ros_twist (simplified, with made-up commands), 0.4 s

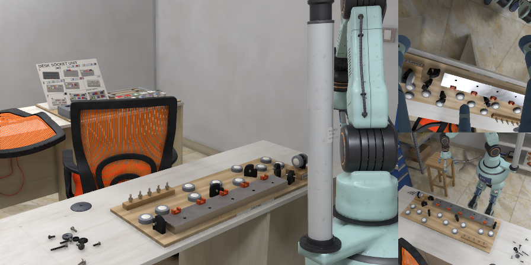R 308 -263 286, 0 0 -100, 0 100 0, 142, tips 0 -82 147, 71 41 147, -71 41 147. Base. Camera -709 906 748, 81 -50 -30, -52 -85 2

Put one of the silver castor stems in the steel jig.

twist: {linear: {x: 0.000, y: 0.000, z: 0.000}, angular: {x: 0.00, y: 0.00, z: 0.00}}
gripper: {position: 0.142}
thumb: {thumb_x: 0.000, thumb_y: 0.000, thumb_z: 0.000}
index: {index_x: 0.000, index_y: 0.000, index_z: 0.000}
middle: {middle_x: 0.000, middle_y: 0.000, middle_z: 0.000}
cmd_vel: {linear: {x: 0.195, y: -0.138}, angular: {z: 0.264}}
